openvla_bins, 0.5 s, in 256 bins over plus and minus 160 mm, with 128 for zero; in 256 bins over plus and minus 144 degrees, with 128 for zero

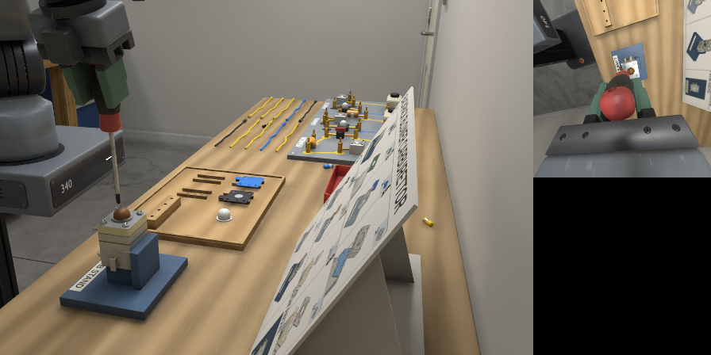R -203 -106 628, 8 79 61, 95 13 -30, 33. Base. Camera 1221, 1 -93 -36

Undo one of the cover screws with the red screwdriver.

122 125 135 127 181 149 0 128 128 128
